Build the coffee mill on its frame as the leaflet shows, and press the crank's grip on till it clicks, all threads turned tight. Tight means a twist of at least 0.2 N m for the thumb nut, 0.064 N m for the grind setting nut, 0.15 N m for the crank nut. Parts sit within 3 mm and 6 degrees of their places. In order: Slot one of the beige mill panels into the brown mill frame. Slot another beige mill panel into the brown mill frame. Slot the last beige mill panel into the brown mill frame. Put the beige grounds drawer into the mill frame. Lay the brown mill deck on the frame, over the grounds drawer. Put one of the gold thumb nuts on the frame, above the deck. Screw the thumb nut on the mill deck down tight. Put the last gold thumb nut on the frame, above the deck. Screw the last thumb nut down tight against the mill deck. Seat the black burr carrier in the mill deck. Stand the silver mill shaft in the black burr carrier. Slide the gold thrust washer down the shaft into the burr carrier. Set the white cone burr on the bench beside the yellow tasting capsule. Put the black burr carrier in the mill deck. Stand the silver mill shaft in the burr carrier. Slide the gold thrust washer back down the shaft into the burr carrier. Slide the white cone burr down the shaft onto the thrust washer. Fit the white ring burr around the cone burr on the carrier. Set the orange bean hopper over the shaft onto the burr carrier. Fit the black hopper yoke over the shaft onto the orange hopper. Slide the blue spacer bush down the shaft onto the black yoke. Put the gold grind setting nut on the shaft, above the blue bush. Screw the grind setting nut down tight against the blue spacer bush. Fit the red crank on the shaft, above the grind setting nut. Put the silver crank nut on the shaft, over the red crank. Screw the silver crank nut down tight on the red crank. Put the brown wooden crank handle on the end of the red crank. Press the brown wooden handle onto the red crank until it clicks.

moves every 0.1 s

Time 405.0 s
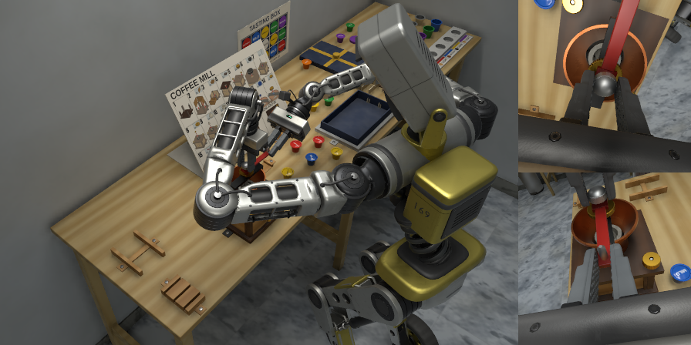C545 R502740511441541431424500565014e602711573 L488738495501600500572499430023e472700426

L500500500500560500500e500499500
L500500501500560500500
L500500501501559500500
L500500500501559499500
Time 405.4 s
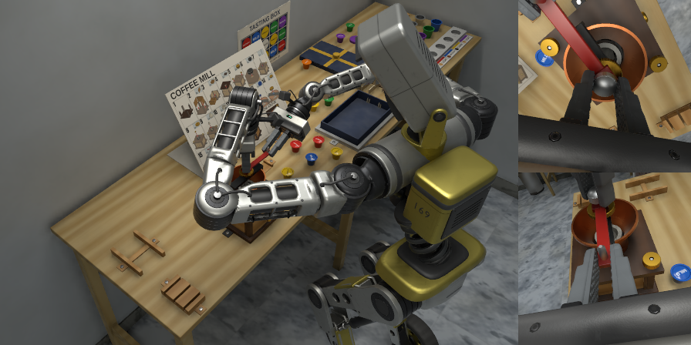C545 R502740511441541430424500565014e602711573 L488738495501600499490500400023e472700427

L500500500501559500500
L500500501501560500500e500500499
L500500501501560500500
L500500501501559500500
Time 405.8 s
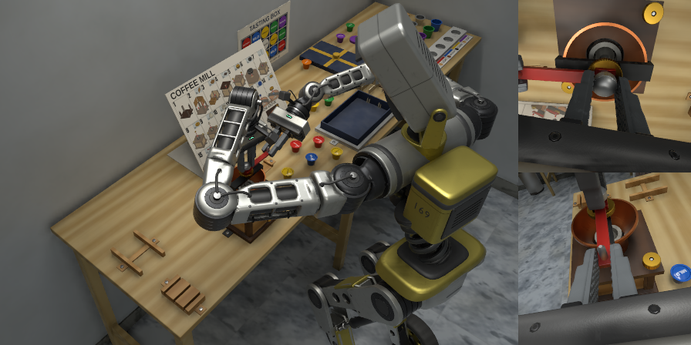C545 R502740511441541430424500565014e602711573 L488738495500600499416500446023e472701427

L500500500501559500500
L500500500501556499500
L500500500500535499500
L500500500500512500500e501496500
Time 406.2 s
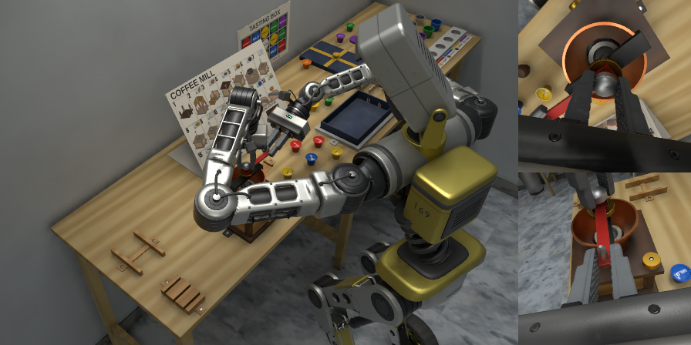C545 R502741511441541431424500565014e602711573 L488738495501600500400501507023e472702427

hold
hold
L500500500
L500500500500500500510
L500500500500500500509
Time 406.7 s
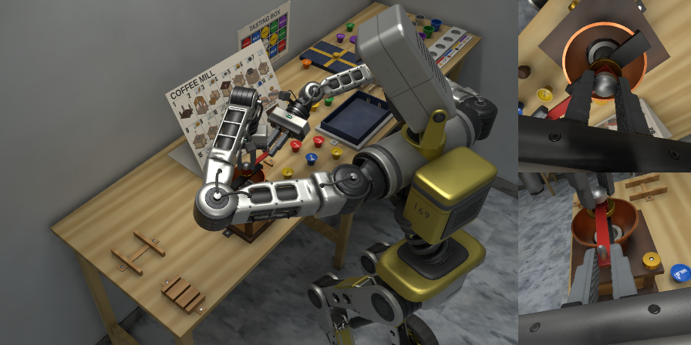C545 R502741511441541430424500565014e602711573 L488738495500600500400501507031e472701427

hold
hold
L500500500500496500500
L500500500500475500500
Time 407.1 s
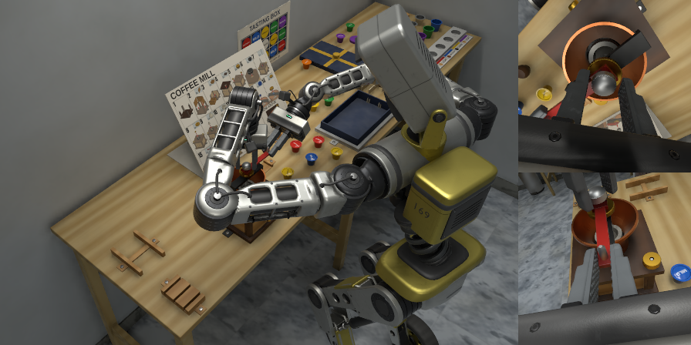C545 R502741511441541430424500565014e602711573 L488738495501600500400501505032e472701427

L500500500500453500500
L500500500500443500500
L500500500499441500500
L500500500499441500500
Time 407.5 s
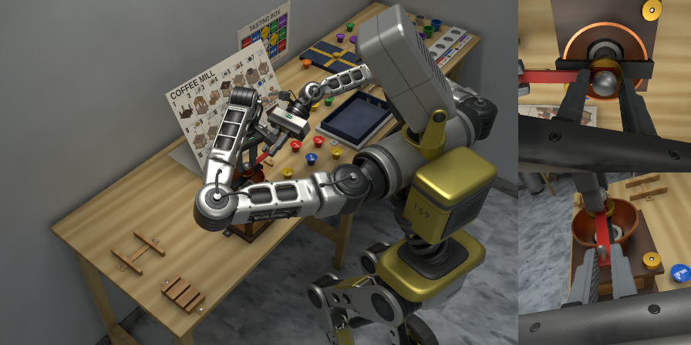C545 R502741511441541430424500565014e602711573 L488738495501600500426500433032e472701427

L500500500500441500500e501496499
L500500500500440500500
L501500500500440500500
L500500500500441500500
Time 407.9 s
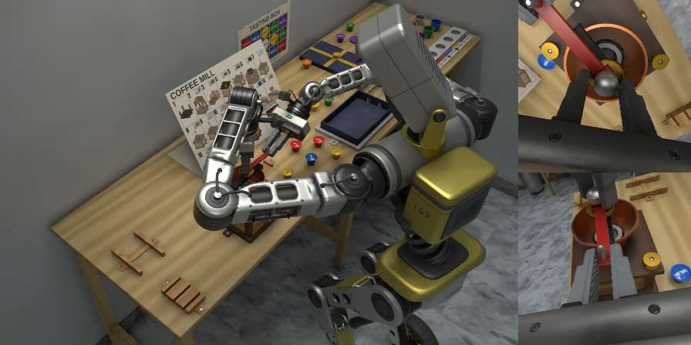C545 R502741511441541430424500565014e602711573 L488738495501600500507500400032e472700427

L500500500500441500500
L500500500499440500500
L500500500499440500500e500497500
L500500500500441500500
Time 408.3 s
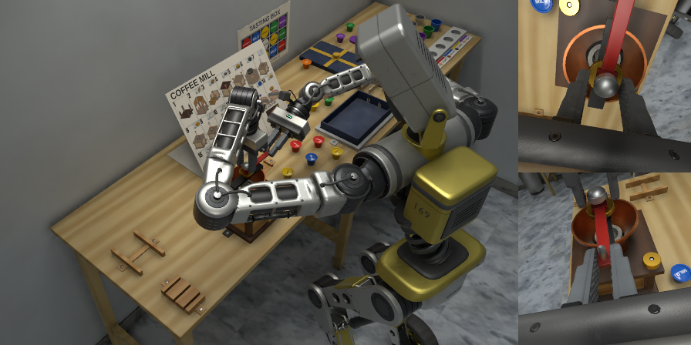C545 R502741511441541430424500565014e602711573 L488738495501600499582499443032e472700427

L500500500500441501500
L500500500499441500500
L500500500499441500500e501495500
L500500500500440500500
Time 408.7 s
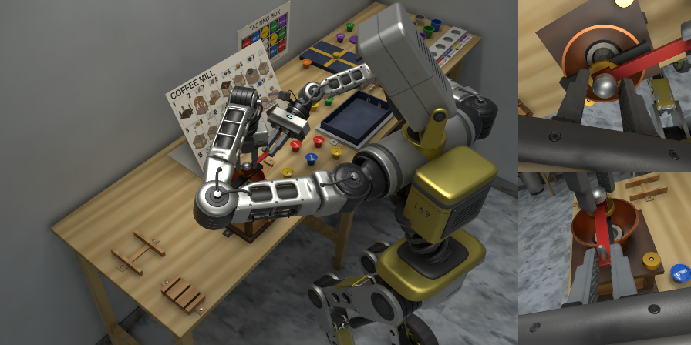C545 R502741511441541430424500565014e602711573 L488738495501600499596499528032e472699426

L500499500500440501500
L500500500500441500500
L500500500500441500500
L500500500499440500500
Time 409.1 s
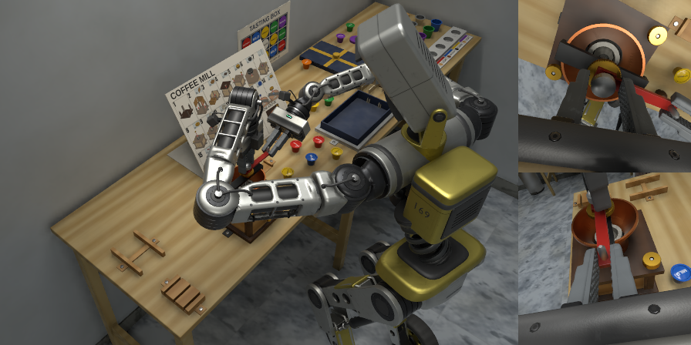C545 R502741511441541430424500565014e602711573 L488738495501600500538500592032e473699426

L500500500499440500500e500497499
L500500500500441500500
L500500500500441500500
L500500500499441500500
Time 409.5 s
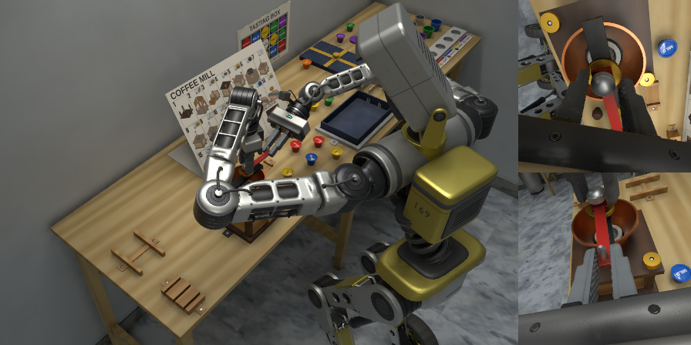C545 R502741511441541430424500565014e602711573 L488738495501600500452500587032e473698426

L500500500499445500468
L500500500500465500500
hold
hold
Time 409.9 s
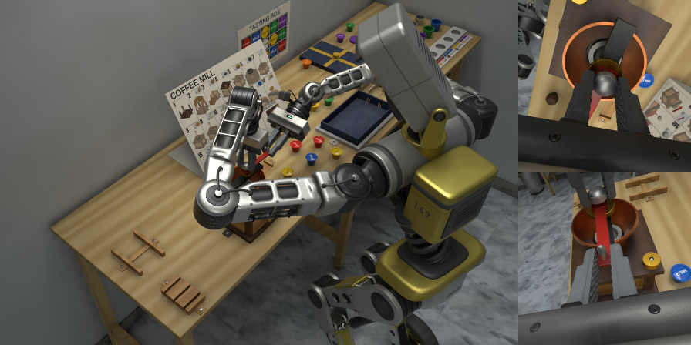C545 R502741511441541430424500565014e602711573 L488738495501600500414501551023e473698426

L500500500500504500500e501496500
L500500500500525500500
L500500500500547500500
L500500500500557500500
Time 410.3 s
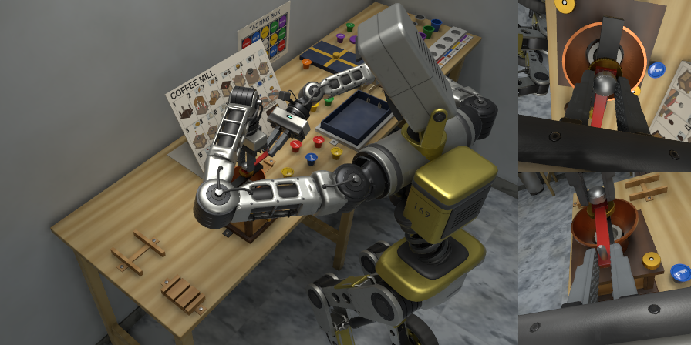C545 R502741511441541430424500565014e602711573 L488738495501600500438501578023e473698426

L500500500501559500500
L500500500501560500500
L500500501501560500500e500500498
L500500501501559500500
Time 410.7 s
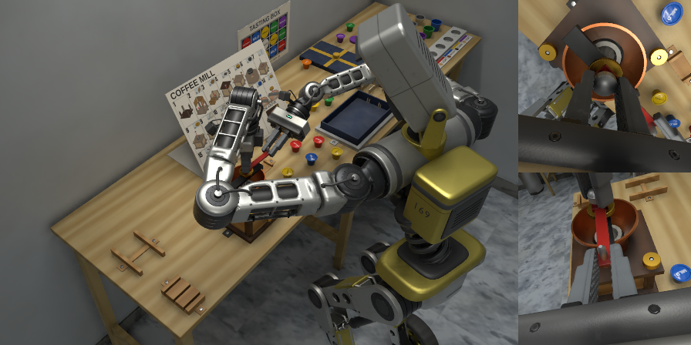C545 R502741511441541431424500565014e602711573 L488738495501600499522501598023e473699426

L500500501501559500500
L500500501501560499500
L500500501501560499500e500501499
L500500501501559499500
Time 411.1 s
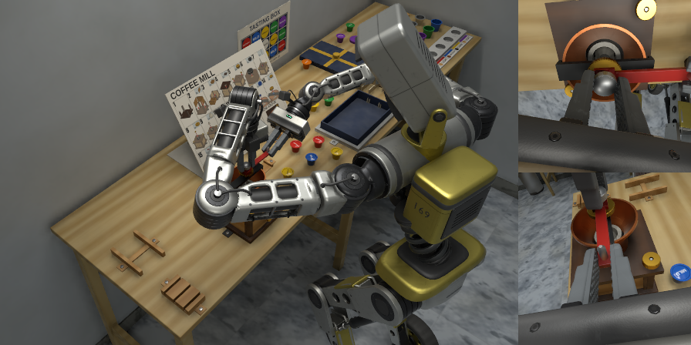C545 R502741511441541431424500565014e602711573 L488738495500600499590500544023e472699427

L500500501502559499500
L500500500501560499500
L501500500501560500500e501498499
L501500500501559500500
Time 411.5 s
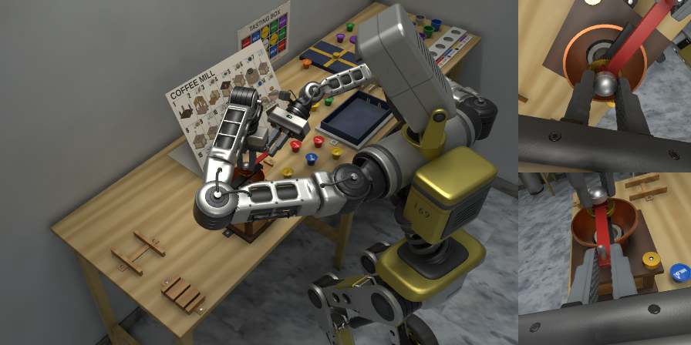C545 R502741511441541431424500565014e602711573 L488738495500600499590499457023e472700426

L500500501501559499500
L500500501500560499500
L500500500501560500500
L500500500501559500500
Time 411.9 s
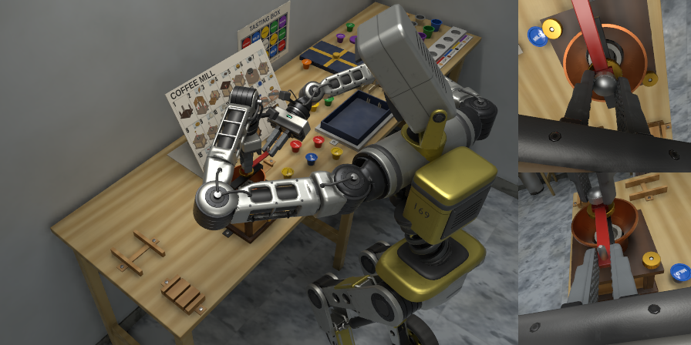C545 R502740511441541430424500565014e602711573 L488738495500600499523499403023e472701427

L500500500501559499500e500500498
L500500501501560499500
L500500501501560500500
L501500501501559500500
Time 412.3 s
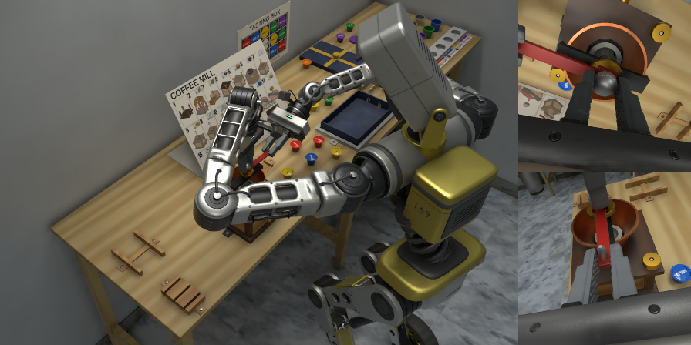C545 R502740511441541430424500565014e602711573 L488738495501600499439500421023e472701427

L500500501501559500500
L500500501501560499500e501498500
L500500500501556499500
L501500500501534500500
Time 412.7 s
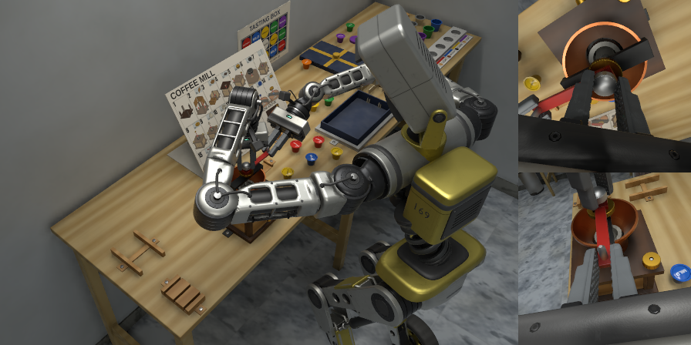C545 R502741511441541430424500565014e602711573 L488738495501600500400501496023e472701427

L500500500500512500500
hold
L500500500
L500500500500500500510
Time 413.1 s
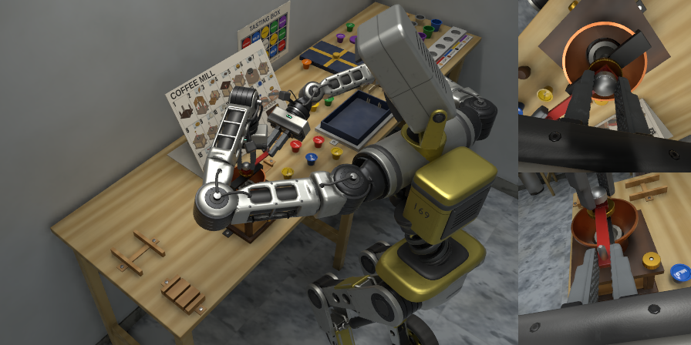C545 R502741511441541430424500565014e602711573 L488738495501600499400501507023e472701427

L500500500500500500509
hold
hold
L500500500500496500500
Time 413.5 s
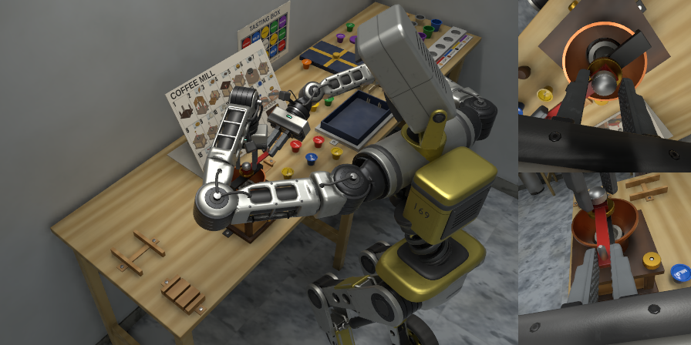C545 R502741511441541430424500565014e602711573 L488738495501600499400501506032e472701427

L500500500500475500500
L500500500500453500500
L500500500500443500500
L500500500500441500500
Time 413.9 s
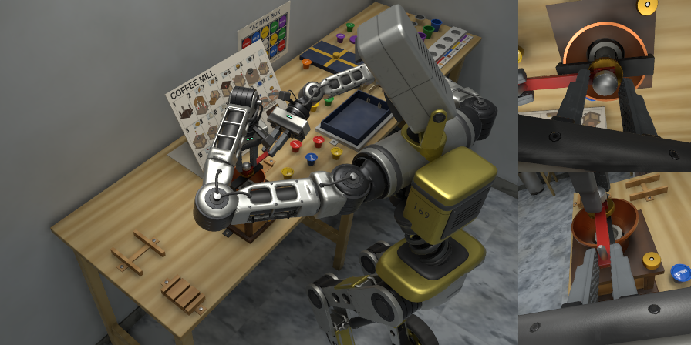C545 R502741511441541430424500565014e602711573 L488738495501600500419500441032e472701427

L500500500500440500500e501495498
L500500500499440500500
L500500500499441500500
L500501500500441500500
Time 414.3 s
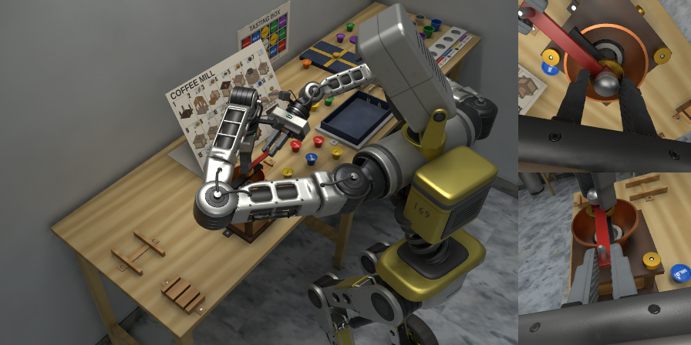C545 R502741511441541430424500565014e602711573 L488738495501600499495500400032e472700427

L500500500500440500500
L500500499500440500500
L500500500499441500500
L500500500499441500500e501495501
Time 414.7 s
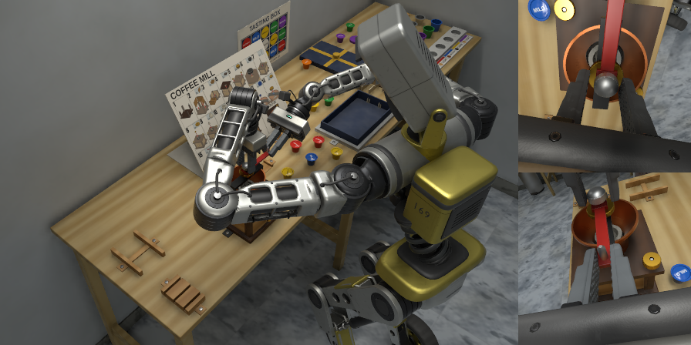C545 R502741511441541430424500565014e602711573 L488739495501600499575499434032e472701426

L500500500500441500500
L500499500500440501500
L500500500499440500500
L500500500500441500500
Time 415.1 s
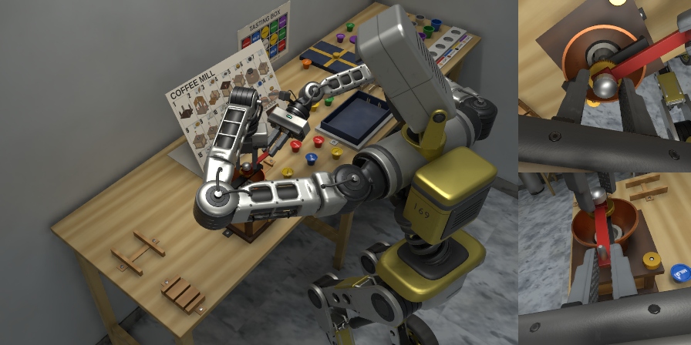C545 R502741511441541430424500565014e602711573 L488738495501600499598499517032e472699426

L500500500500441500500
L500500500499441500500e500497499
L500500500499441500500
L500500500500440501500
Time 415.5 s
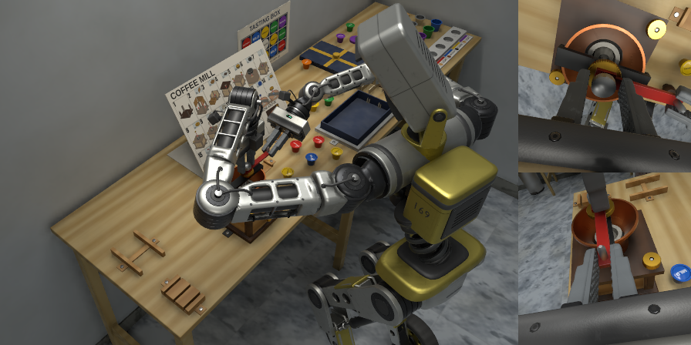C545 R502741511441541430424500565014e602711573 L488738495501600500548500588032e473699426

L500500500500440500500
L500500500499441500500
L500500500499441500500e501495500
L500500500500441500500
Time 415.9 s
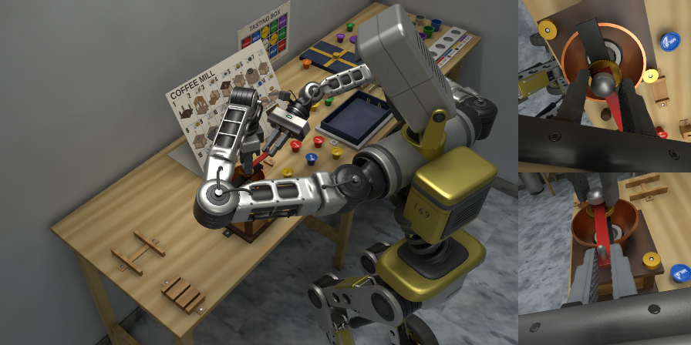C545 R502741511441541430424500565014e602711573 L488738495501600500462500592032e473698426

L500499500500441500500
L500500500499445500468
L500500500499465500500
L500500500500487500500
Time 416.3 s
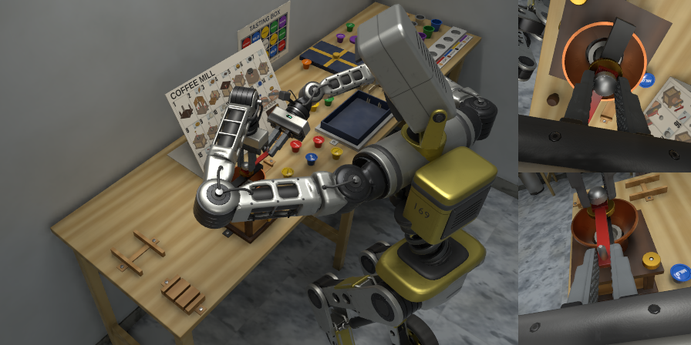C545 R502741511441541430424500565014e602711573 L488738495501600500414501551023e473698426

hold
L500500500500504500500
L500500500500525500500
L500500500500548500500
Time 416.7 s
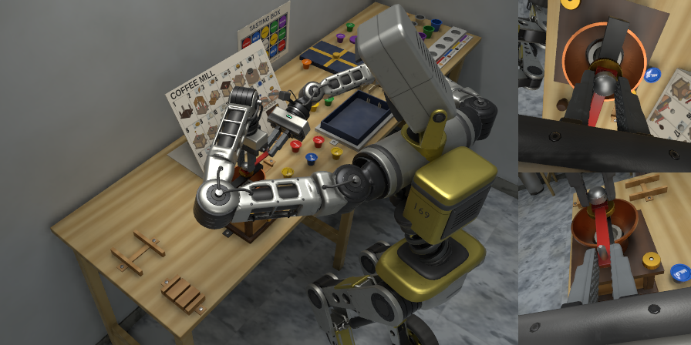C545 R502741511441541431424500565014e602711573 L488738495501600500429501571023e473698426

L500500500501558500500e500500500
L500500500501559500500
L500500500501559500500
L500500501501559500500
